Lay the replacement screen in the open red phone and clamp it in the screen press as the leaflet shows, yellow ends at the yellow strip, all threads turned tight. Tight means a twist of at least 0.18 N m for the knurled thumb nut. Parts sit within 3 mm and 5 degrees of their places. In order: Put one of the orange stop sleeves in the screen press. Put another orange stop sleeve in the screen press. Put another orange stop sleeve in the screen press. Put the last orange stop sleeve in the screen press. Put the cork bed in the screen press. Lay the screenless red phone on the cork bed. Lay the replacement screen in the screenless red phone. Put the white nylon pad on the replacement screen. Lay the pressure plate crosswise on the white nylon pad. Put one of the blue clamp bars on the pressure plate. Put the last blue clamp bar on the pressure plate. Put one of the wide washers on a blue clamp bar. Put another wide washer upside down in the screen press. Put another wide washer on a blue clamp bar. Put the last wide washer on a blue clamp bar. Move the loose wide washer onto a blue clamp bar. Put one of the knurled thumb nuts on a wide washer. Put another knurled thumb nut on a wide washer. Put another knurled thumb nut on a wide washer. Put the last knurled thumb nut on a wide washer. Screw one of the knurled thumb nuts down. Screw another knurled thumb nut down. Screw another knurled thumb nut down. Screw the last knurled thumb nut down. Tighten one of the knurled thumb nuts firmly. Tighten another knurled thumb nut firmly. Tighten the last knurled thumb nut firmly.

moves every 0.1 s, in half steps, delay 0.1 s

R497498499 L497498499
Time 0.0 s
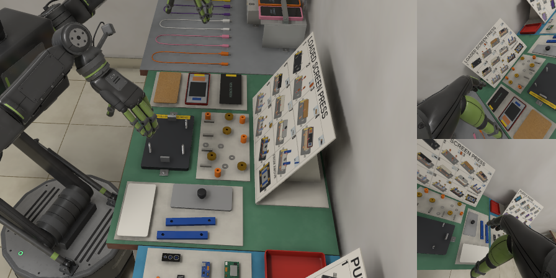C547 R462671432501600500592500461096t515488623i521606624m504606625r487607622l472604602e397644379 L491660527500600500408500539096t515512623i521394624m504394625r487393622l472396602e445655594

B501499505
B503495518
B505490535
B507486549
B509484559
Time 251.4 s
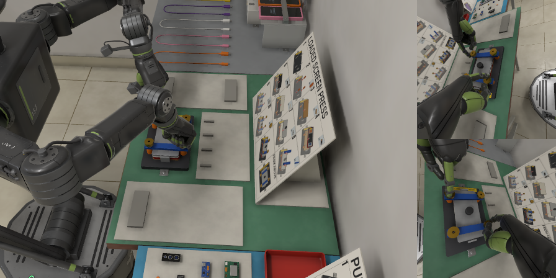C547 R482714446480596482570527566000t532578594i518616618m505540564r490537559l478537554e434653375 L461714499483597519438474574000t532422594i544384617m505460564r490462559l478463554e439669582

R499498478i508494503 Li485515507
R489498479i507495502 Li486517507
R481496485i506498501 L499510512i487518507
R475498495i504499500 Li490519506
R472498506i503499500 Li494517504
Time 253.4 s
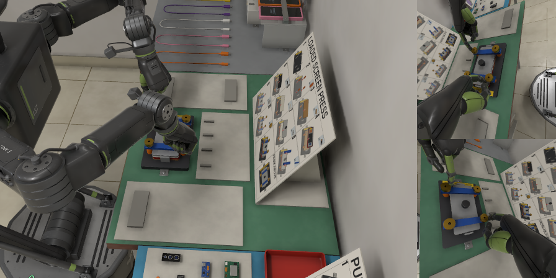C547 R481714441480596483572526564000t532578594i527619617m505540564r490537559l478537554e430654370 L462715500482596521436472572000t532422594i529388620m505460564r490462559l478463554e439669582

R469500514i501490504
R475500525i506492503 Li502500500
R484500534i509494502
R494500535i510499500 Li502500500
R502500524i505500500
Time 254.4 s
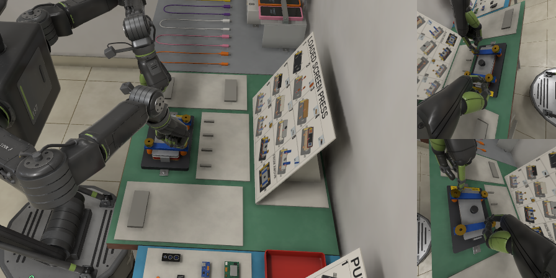C547 R477714446480596482571527565000t532578594i531604623m505540564r490537559l478537554e432653373 L462715500482596521436472572000t532422594i529389621m505460564r490462559l478463554e439669582

R515498508i500506498 L516496500500502500500i502502500
R522498502 L513486500i501501500
R525498491i499504499 L504474500i499500500
R517498482i498502500 L499468498i498499500
R509498475i497501500 L497472499
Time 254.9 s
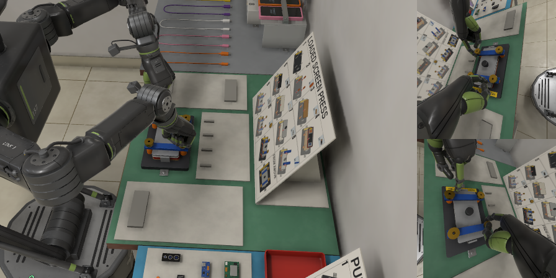C547 R482714447480596482571527565000t532578594i533613620m505540564r490537559l478537554e434654375 L465712500482596521437472572000t532422594i530391621m505460564r490462559l478463554e440668581

R497498474i496499501 L497484499
R486498474i496498501
R478498480i497497502
R472500490i499495503
R470498503i501493503e493492495
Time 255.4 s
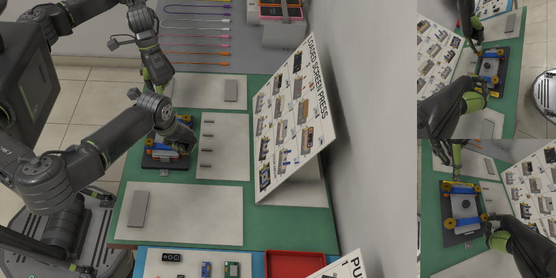C547 R481714440480596483572526565000t532578594i526619618m505540564r490537559l478537554e430655369 L465709500482596521437472572000t532422594i529390621m505460564r490462559l478463554e440667581

R469498514i502491504e496486500
R475498525i504492503e506492511
R482500535i508491503
R495502537i510497501
R513500532i507501499
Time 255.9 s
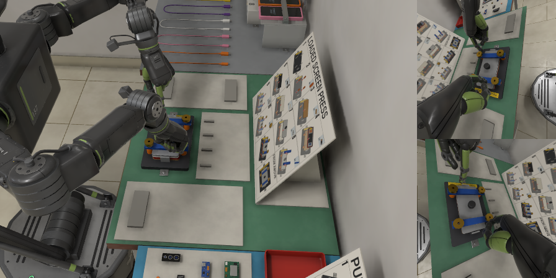C547 R476714443480596483573526564000t532578594i522604623m505540564r490537559l478537554e430653370 L465709500482596521437472572000t532422594i529390621m505460564r490462559l478463554e440667581

R522498520i507506498
R527498508
R519498501i503508497
R509498500i500508498
Ri498507498
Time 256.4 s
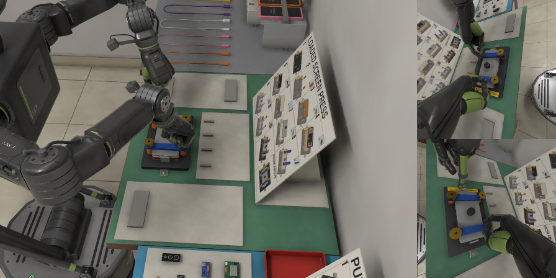C547 R481714448479596482570527566000t532578594i535604622m505540564r490537559l478537554e434654375 L465709500482596521437472572000t532422594i529390621m505460564r490462559l478463554e440667581

Ri497506498
Ri497504499
Ri497502499
R497496499i496500501
Ri497498501 L497496499
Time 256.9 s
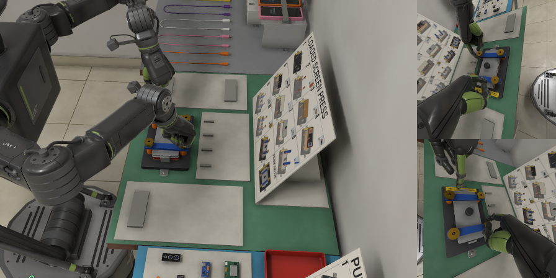C547 R481714448480596482571527565000t532578594i532612620m505540564r490537559l478537554e434653375 L465709500482596521437472572000t532422594i529390621m505460564r490462559l478463554e440667581

Ri498497501
Ri498497501 L497498499
Ri498497501
Ri498497502
R503498501i498496502
R513498507
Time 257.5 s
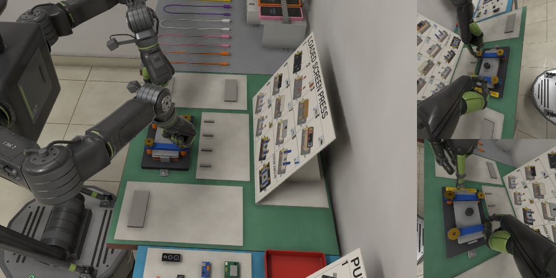C547 R482714448480596482571527565000t532578594i529611621m505540564r490537559l478537554e434653375 L465709500482596521437472572000t532422594i529390621m505460564r490462559l478463554e440667581

R515490508
R506478503
R498470501i501501499
R497470499
R498478501i501502499
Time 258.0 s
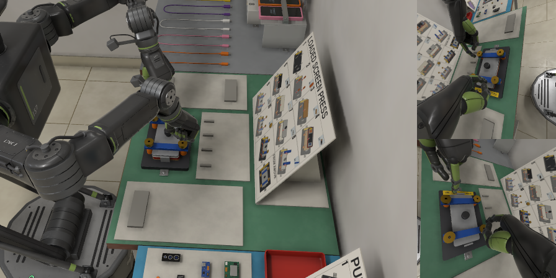C547 R484710449480596482571527565000t532578594i528608622m505540564r490537559l478537554e435652377 L465709500482596521437472572000t532422594i529390621m505460564r490462559l478463554e440667581

R498490501
hold
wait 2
Lt500502502
Lt499515516i498501501m500502512
Lt494544530i497503502m500489540r500500502l500500501
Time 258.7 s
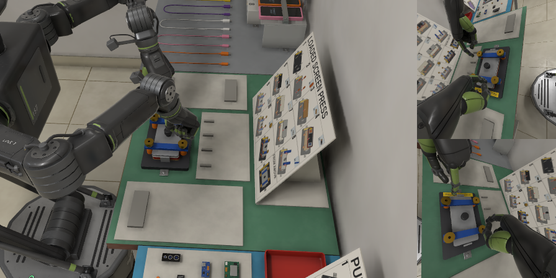C547 R484708449480596482571527565000t532578594i529610621m505540564r490537559l478537554e435651377 L465709500482596521437472572000t532423595i529390621m505460564r490462559l478463554e440667581

Lt489570528i496505503m500458557r500500503l500499503
Lt487567514i497503502m501435545r500498506l501500503
Lt488549500i498502501m501445520l501499504
Lt492525496r500499502l501500502
Lt496512497m500490499r500499501l500499501
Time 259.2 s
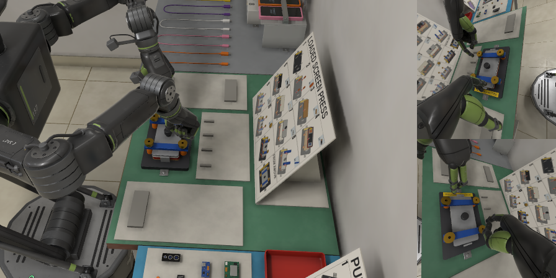C547 R484708449480596482571527565000t532578594i529610621m505540564r490537559l478537554e435651377 L465709500482596521437472572096t516508624i524394624m506397626r490461565l479462559e440667581

Lr500499501l500499501
hold
R497492481504506498500 L498498496499492498500t500489501i500512501m500513500r500500501
R493484449510516497500 L500500491499478494500e503492496
R490476417518526495500 L499500485498470492500t500486501i500512500m500513500e506488490
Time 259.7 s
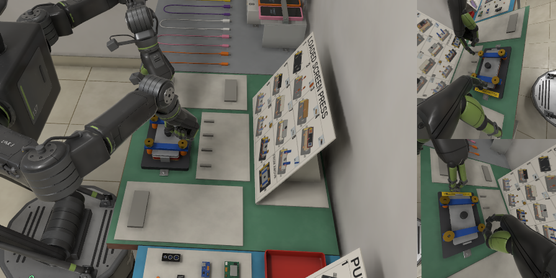C547 R483707446480597485574525563000t532578594i529610621m505540564r490537559l478537554e434651376 L465709500482596520433473569089t515506624i524402626m506401625r490460566l478461560e440667581

R488470393524534494500 L497500481498464492500t500488500i500511500m500512500e509486486
R487468382526538493500e403522412 L499502482500462491500t500488500i500512500m500512500e513490482
R486468381526540493500e397526422 L499502482500462491500t500488500i500512500m500512500
R485468383524540494500 L499502485498462492500t500489500i500512500m500512500
R484470386524538494500 L500502487497462490500t500490500i500505500m500505500
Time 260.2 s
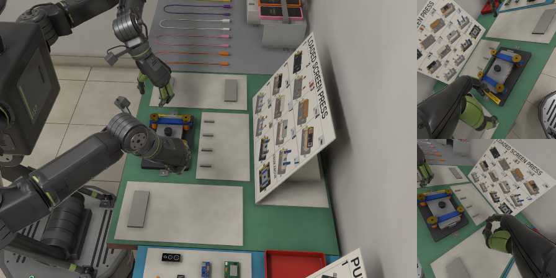C547 R481699417486598514592508538000t532578594i529610621m505540564r490537559l478537554e410657353 L465710495484598512411480542052t515487625i524420625m506421625r490460566l478461560e443663576

R485472397522534495500 L501502486499460489500t500498500i500505500m500505500
R489476415519528497500 L500502484500460491500t500498500i500503500
R491484446511518499500 L499502485498462492500i500502500m500501500
R496492480504508498500 L500502487497462490500t500493499i500503499m500502499r500500498l501500498
L500502487497462490500t500498500i500502500m500501500r499500500l501500500
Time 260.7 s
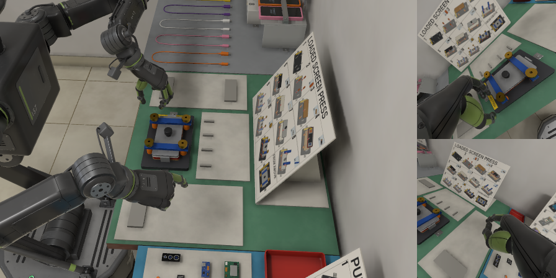C547 R478693395496594533599499514000t532578594i529610621m505540564r490537559l478537554e389665343 L466711490490599506401489507039t515481625i524427625m506427625r490460566l478461560e448662567

L499502485498462492500t500495499i500503499m500503499r500500499l500500499e519484451
L499502485500460491500t500501500i500499500m500500501r500500501l500500501e515464447
L499502485500462491500e507448446
L499502485498464492500e503450446
L498500488498466492500e502458449
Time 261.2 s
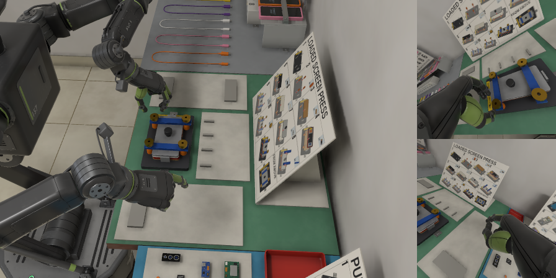C547 R478693395497594533599499513000t532578594i529610621m505540564r490537559l478537554e388666343 L466712485497600502404497471035t515478624i524428625m506428625r490460566l479461560e452654554

L498500492499474494500e502472461
Le500488484
hold
L499498503
hold
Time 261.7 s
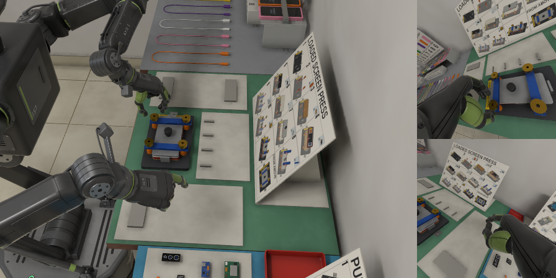C547 R478693395497594533599499514000t532578594i529610621m505540564r490537559l478537554e389666343 L467712483500600501410500457035t515478624i524428625m506428626r490460566l479461560e452648546

hold
hold
R499498503
L499500503
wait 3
L496512502
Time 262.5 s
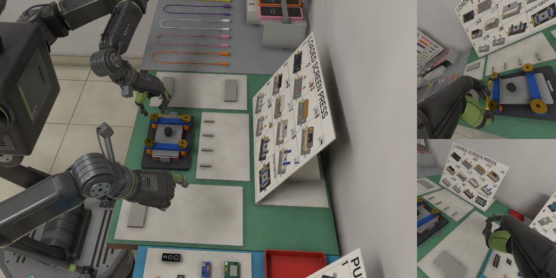C547 R478693395497594533599499513000t532578594i529610621m505540564r490537559l478537554e389666343 L467712483500600501410500457035t515478624i524428625m506428626r490460566l479461560e452648546

L496526502
L496528502
L498520501
hold
hold
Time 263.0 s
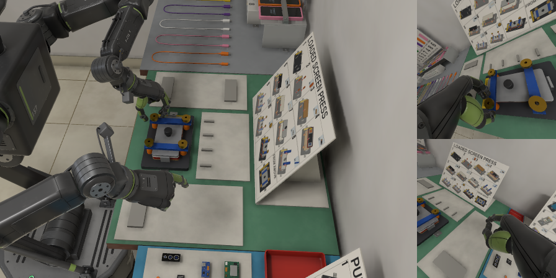C547 R478693395497594533599499514000t532578594i529610621m505540564r490537559l478537554e389666343 L466718483500600501410500457035t515478624i524428625m506428626r490460566l479461560e454652545

L499498503
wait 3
Lt500496500i500504500m500506499
hold
Lt500496500i500504500m500505500
Lt500497500i500504500m500504500
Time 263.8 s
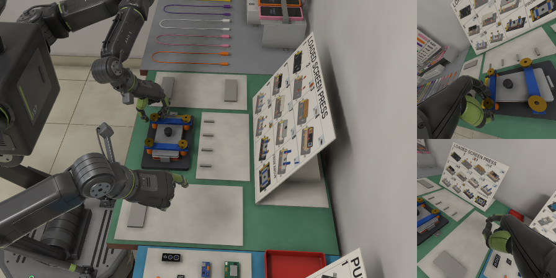C547 R478693395497594533599499514000t532578594i529610621m505540564r490537559l478537554e389666343 L467718483500600501410500457029t515476624i524431625m506432625r490460566l479461560e454652545

Lt500497500m500504500
Lt500497500i500504500m500505500
L496498502t500497500i500504500m500499500
L496498502t500496500i500504500
Li500499500
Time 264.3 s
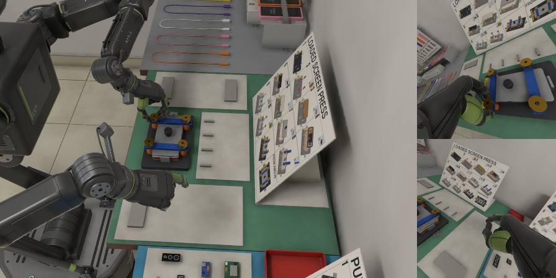C547 R478693395497594533599499514000t532578594i529610621m505540564r490537559l478537554e389666343 L467718483500600501410500457021t516472624i524436625m506436626r490460566l479461560e454652545

Lt500496499i499502499m500504499
Lt501487496i499507498m500509497r500499498l500500498
Lt501481494i498512497m500512496r500500497l501500497
Lt501482494i498511497r500500497
Lt501481494r500500497l501499497
Lr500500497
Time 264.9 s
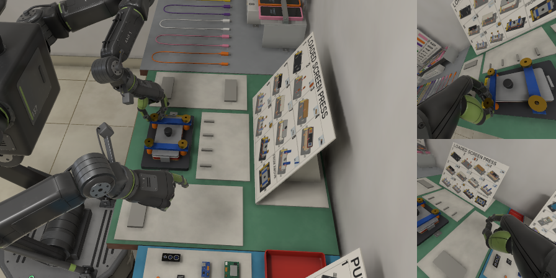C547 R478693395497594533599499513000t532578594i529610621m505540564r490537559l478537554e389666343 L467718483500600501410500457017t516469624i523438625m506436625r490460563l479461557e454652545

Lr500500497l500500498
Lr500500497l500500498
hold
Li499510497r500499497l500499498
hold
hold
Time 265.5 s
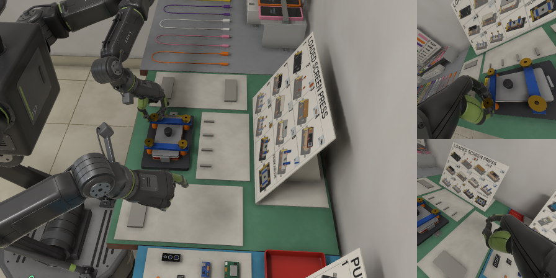C547 R478693395497594533599499514000t532578594i529610621m505540564r490537559l478537554e389666343 L466718483500600501410500457017t516469624i524438625m506436625r490459558l479460553e454652545

L496498502499514498500r499499499l500499499
L496498502499530498500
L497498504498536501500
L499498503498536501500r500499499l500499499e488496533
L498498501500534500500t501479492i498511496m500512495
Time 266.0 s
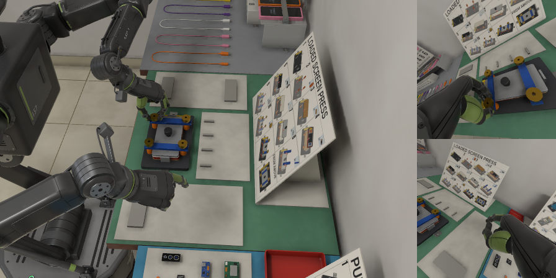C547 R478693395497594533599499514000t532578594i529610621m505540564r490537559l478537554e389666343 L466718483500600500403500477017t516469624i524438625m506436625r490458557l478459552e452652552

L496498502500534500500t501480493m500511496r500499499
L496498502500536500500t501481494i498510497
L496498502500536500500r500499500
L496498502498534501500t501479492i498511496m499512495
L496498502498534501500t500482494i498510497m499511496
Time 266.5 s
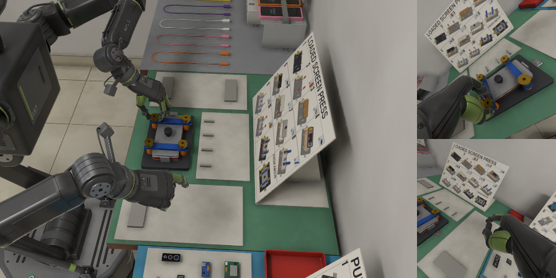C547 R478693395497594533599499514000t532578594i529610621m505540564r490537559l478537554e389666343 L466718483501600501400501507017t516469624i524438625m507436625r490457556l478458551e449652560

L498498501500534500500t501479492i498512496m499512495
L498498501500536500500t501476490i498513495m500514494e484502529
L496498502498536501500t501478492i498512496m500512495
L497498504498534501500t500482494i498509497m500510496
L496498502498534501500t500480493i498510497m499511495
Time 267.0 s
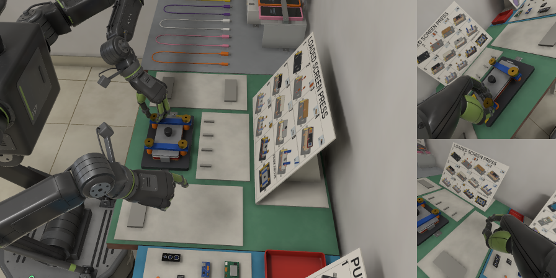C547 R478693395497594533599499514000t532578594i529610621m505540564r490537559l478537554e389666343 L466718483500600500408500540016t516468624i524438625m506436625r490457556l478458551e445654569

L496498502500534500500t501477491i498512496m499513494
L499498503500534500500t501475490i498513495m500514494
L498498501498534501500t501474489i497514495e486502521
L496498502498536501500t500477491i497512496m500513495
L496498502500536500500t500482494i498509497m499510496
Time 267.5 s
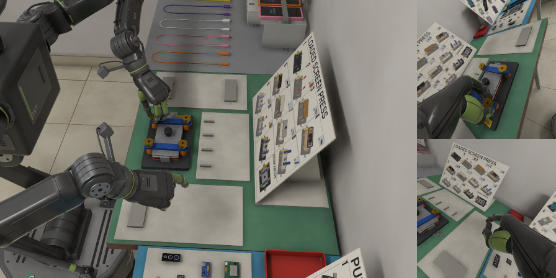C547 R478693395497594533599499514000t532578594i529610621m505540564r490537559l478537554e389666343 L466718483500600500426500567016t516468624i524438625m506437625r490457556l478458551e441656576

L497498504500534500500
L497498504500534500500t500481493i499510496m500511495
L498498501500536500500t499482494i499510497m500510496
L498498501497536499500t499479492i498511496m500512495e497504504
L498496501497536499500t499481493i498510497m500510496
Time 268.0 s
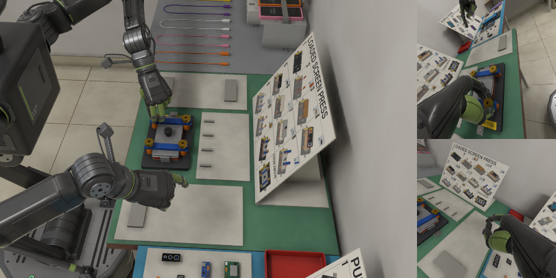C547 R478693395497594533599499513000t532578594i529610621m505540564r490537559l478537554e389666343 L466718484500600500456500590016t517469624i524438625m506437625r490457556l478458551e439658579

L498496501500534500500t499479492m500511496
L498498501500536500500t499476491i498512496m500512495
L498498501500536500500t499473489i498514495m500513494
L498496501500536500500
L498496501500536500500t498473489
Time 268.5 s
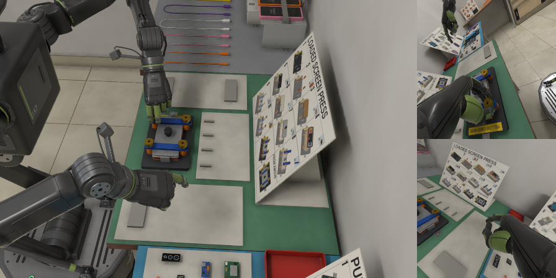C547 R478693395497594533599499514000t532578594i529610621m505540564r490537559l478537554e389666343 L467718484500600500484500599016t518469624i523438625m506438625r490457556l478458551e440661579

L498496501499536498500
L498496501499536498500e511510487
L498496501500536500500
L498496501500534500500
L498496501500526500500t495473489m500512495
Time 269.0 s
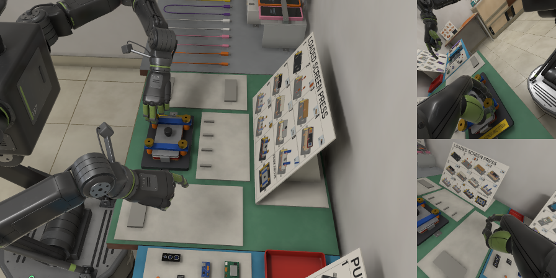C547 R478693395497594533599499514000t532578594i529610621m505540564r490537559l478537554e389666343 L467718484500600499518501598015t519469624i524438625m506438625r490457556l478458551e444666575

L496496502500518500500
L496496502500512500500
L498496501499512498500
L498496501499512498500
L498496501500512500500t493473489i498513495
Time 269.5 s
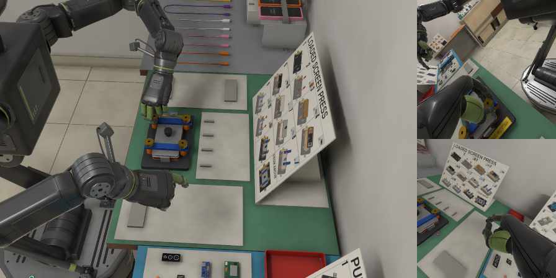C547 R478693395497594533599499514000t532578594i529610621m505540564r490537559l478537554e389666343 L467718484500600499534501594015t519469624i524438625m506439625r490457556l478458551e446668573

L498498501500514500500
L498498501500514500500
L498496501500512500500
L498496501500512500500
L498496501500514500500t492473489m500511495
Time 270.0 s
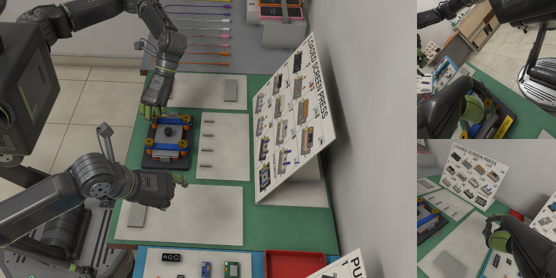C547 R478693395497594533599499513000t532578594i529610621m505540564r490537559l478537554e389666343 L467718484500600499544501590015t519469624i524438625m506438625r490457556l478458551e447669571

L498496501500514500500
L498496501500512500500e507494487
L498498501500498500500t491473488
hold
hold
